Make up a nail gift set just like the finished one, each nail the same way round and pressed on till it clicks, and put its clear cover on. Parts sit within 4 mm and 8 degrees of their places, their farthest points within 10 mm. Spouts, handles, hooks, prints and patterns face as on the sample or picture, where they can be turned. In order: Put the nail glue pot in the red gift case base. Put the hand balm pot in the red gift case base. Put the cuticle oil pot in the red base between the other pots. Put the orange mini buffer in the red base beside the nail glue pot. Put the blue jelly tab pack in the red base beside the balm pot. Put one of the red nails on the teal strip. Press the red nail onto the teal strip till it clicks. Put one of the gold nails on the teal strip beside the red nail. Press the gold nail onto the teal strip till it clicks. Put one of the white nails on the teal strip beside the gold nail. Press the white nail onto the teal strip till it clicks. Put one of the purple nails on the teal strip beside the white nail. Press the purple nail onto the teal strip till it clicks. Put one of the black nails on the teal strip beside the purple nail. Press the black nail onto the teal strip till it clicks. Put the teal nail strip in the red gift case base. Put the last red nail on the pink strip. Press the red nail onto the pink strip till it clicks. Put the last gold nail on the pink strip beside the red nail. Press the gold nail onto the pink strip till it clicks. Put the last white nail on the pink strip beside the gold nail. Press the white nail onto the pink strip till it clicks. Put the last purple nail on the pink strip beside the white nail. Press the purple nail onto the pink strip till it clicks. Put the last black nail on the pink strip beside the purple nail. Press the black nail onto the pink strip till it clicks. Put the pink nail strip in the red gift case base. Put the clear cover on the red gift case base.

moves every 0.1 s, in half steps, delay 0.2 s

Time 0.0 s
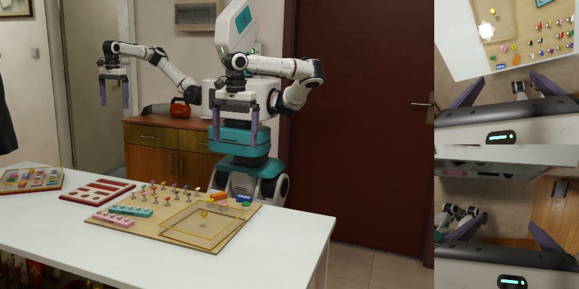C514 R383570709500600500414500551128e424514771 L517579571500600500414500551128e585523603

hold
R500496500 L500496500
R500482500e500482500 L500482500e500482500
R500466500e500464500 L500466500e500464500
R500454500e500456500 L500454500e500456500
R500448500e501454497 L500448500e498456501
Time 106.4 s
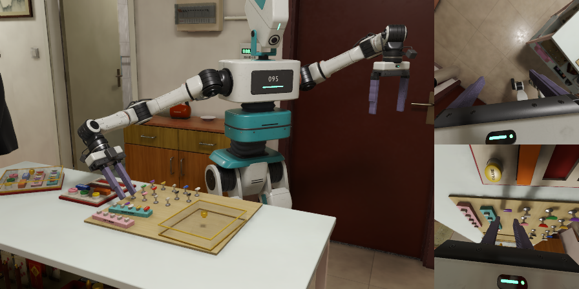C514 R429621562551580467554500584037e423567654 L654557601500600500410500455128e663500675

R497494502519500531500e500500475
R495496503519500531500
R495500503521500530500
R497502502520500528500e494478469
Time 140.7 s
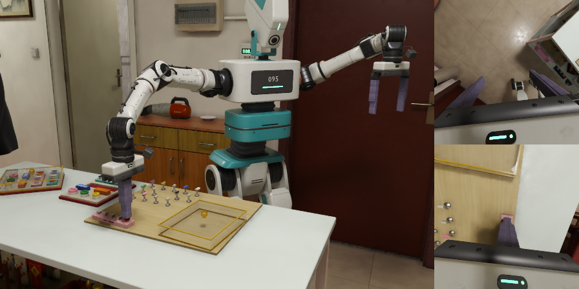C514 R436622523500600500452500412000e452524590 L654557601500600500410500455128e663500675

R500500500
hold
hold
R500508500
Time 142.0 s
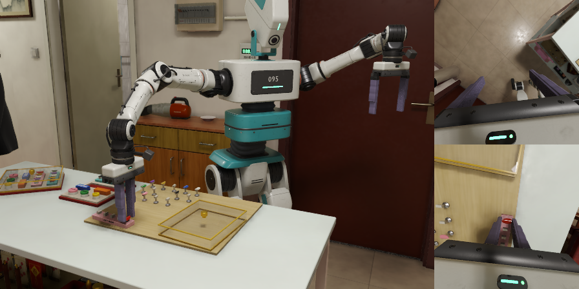C514 R436624523500600500452500412027e452525589 L654557601500600500410500455128e663500675

hold
hold
hold
R498486501500506500500
R497472502500516500500
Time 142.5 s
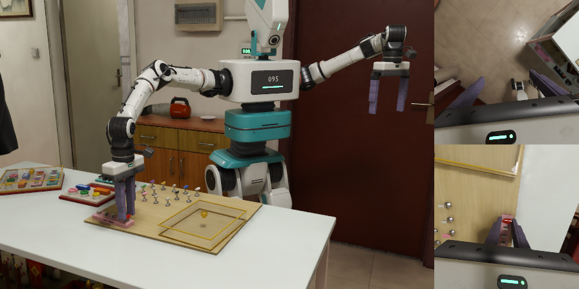C514 R436623523500600500452500412027e451524590 L654557601500600500410500455128e663500675

R488474507500544500500e486488512
R479482512500574500500
R474488515500592500500
R474492515502598499500e484500513
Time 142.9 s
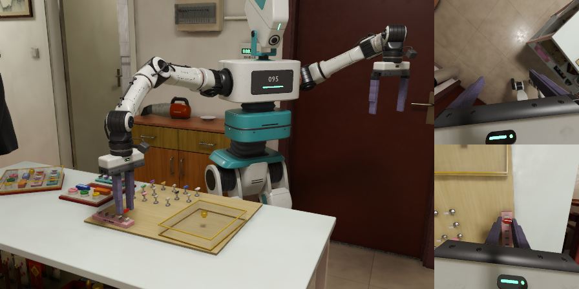C514 R433617525500600500426500432027e449521592 L654557601500600500410500455128e663500675

R474496515502600499500e486502512
R472498516500602500500e483500511
R472498516501602502500e486500512
R474498515500600500500e483502514
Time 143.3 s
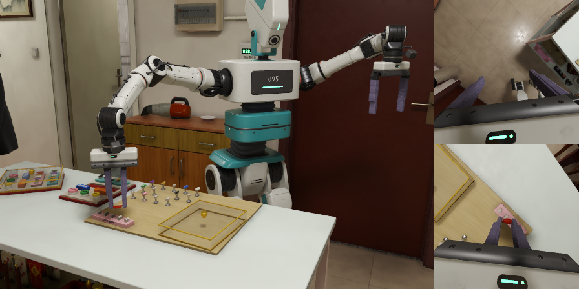C514 R426616528500600500401500512027e445521595 L654557601500600500410500455128e663500675

R472500516500600500500
R472502516500602500500
R474504515500602500500e487506510
R474504515500600500500
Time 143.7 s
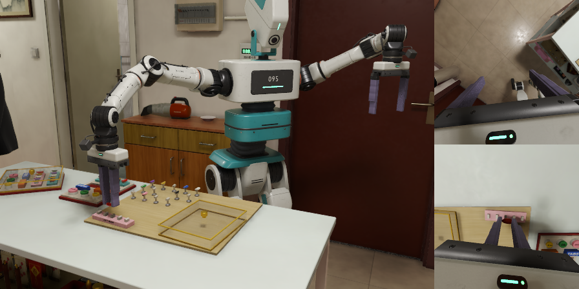C514 R421616531500600500430500571027e442521598 L653557601500600500410500455128e663500675

R472506516500600500500
R474508515500602500500e489508509
R474512515500598500500e490510506
R477514513500588500500e488514507
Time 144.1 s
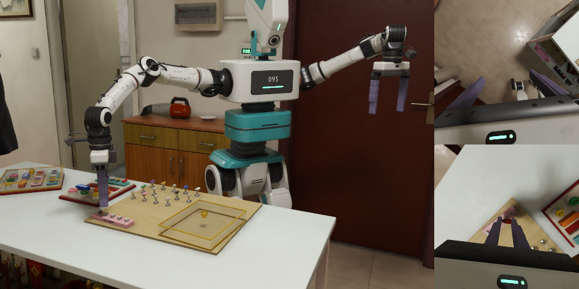C514 R415618535500600500499500600027e440522600 L654557601500600500410500455128e663500675

R483518510500564500500e491516505
R490520506500538500500
R497510502500518500500
R498502501
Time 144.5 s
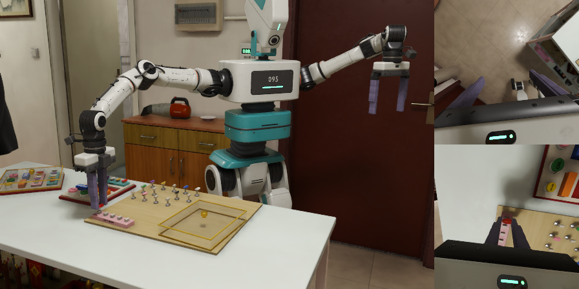C514 R411621537501600500547500588027e438525601 L654557601500600500410500455128e663501675

hold
hold
R501508497500500500509
R501514497
R500516500
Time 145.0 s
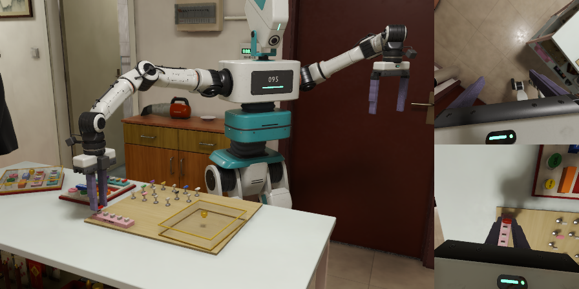C514 R411622537501600500549500587027e439526600 L654557601500600500410500455128e663501675

R500514500
R500512500
R500512500500498500509
R500512500500498500509
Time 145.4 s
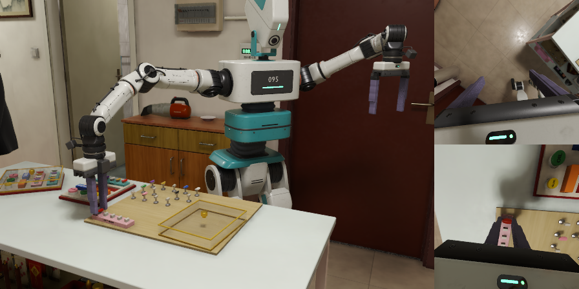C514 R411624537500600500549500587028e439527599 L654557601500600500410500455128e663501675

R500506500500500500510
R500500500500500500507
R500498500
R500494500
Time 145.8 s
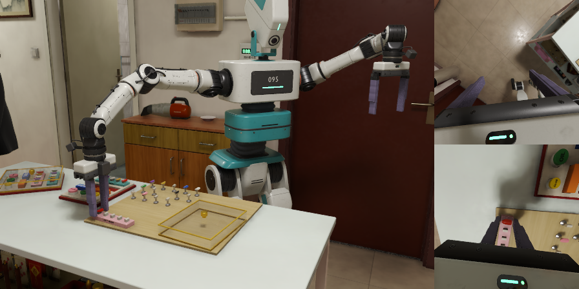C514 R411626537500600500549500587038e439528599 L654557601500600500410500455128e663501675

R500490500
R500484500
R500484500
R501490502
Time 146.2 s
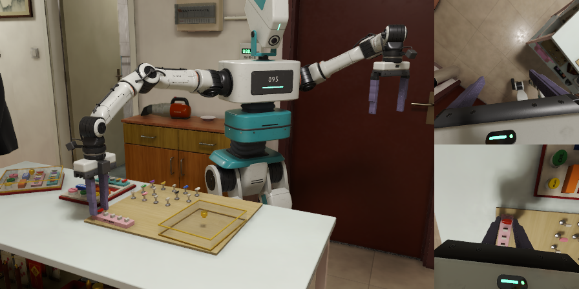C514 R411624537500600500548500587035e439527600 L654557601500600500410500455128e663501675

hold
hold
hold
R499500498500500500465
